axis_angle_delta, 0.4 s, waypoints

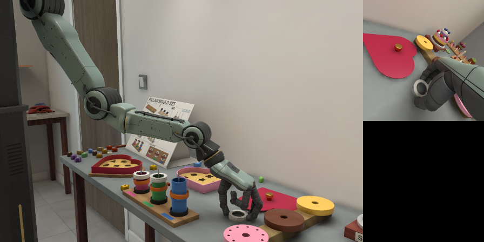R 267 -666 820, 0 0 -100, 29 -96 0, 50, tips 19 21 148, 31 90 150, 8 90 150, -13 49 73. Base. Camera -574 -1113 1262, 78 61 -17, 62 -79 -1

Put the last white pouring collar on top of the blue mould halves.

position: -0.8 0.5 4.2; gripper: 3.5; thumb: 0.1 0.7 0.0; index: 0.0 -0.3 0.0; middle: 0.0 -0.4 -0.1; ring: 0.0 0.1 -0.3
base: 0.0 0.0 0.0
